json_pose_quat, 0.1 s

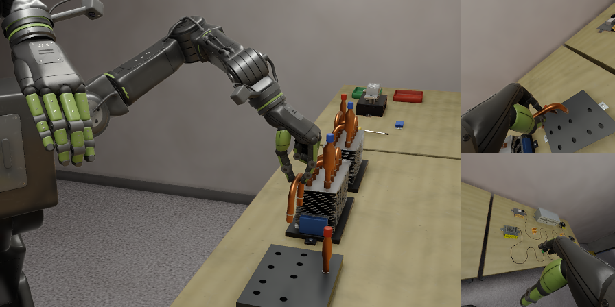R 423 55 379, 0 0 -100, 100 0 0, 96, tips 15 -12 123, 21 106 124, 4 106 125, -13 107 122, -28 104 102. L 401 499 227, 1 0 -100, -82 -58 -1, 1, tips 15 -36 124, 16 -59 125, 7 -45 63, -10 -42 56, -22 -41 51. Base. Camera 1156 -205 610, -77 56 -31, 59 81 0
{"right": {"position": [0.423, 0.055, 0.379], "rotation": [0.001, -0.707, -0.707, 0.002], "gripper": 0.096, "thumb": [0.015, -0.012, 0.123], "index": [0.021, 0.106, 0.124], "middle": [0.004, 0.106, 0.125], "ring": [-0.013, 0.107, 0.122], "little": [-0.028, 0.104, 0.102]}, "left": {"position": [0.401, 0.499, 0.227], "rotation": [0.003, -0.888, 0.460, -0.002], "gripper": 0.001, "thumb": [0.015, -0.036, 0.124], "index": [0.016, -0.059, 0.125], "middle": [0.007, -0.045, 0.063], "ring": [-0.010, -0.042, 0.056], "little": [-0.022, -0.041, 0.051]}, "base": [0.000, 0.000, 0.000]}

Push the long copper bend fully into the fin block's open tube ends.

{"right": {"rotation": [0.000, -0.707, -0.707, 0.001]}, "left": {"position": [0.372, 0.534, 0.256], "rotation": [0.003, -0.888, 0.460, -0.001], "gripper": 0.000, "thumb": [0.016, -0.044, 0.122], "index": [0.017, -0.051, 0.123], "ring": [-0.011, -0.043, 0.055], "little": [-0.021, -0.041, 0.051]}}
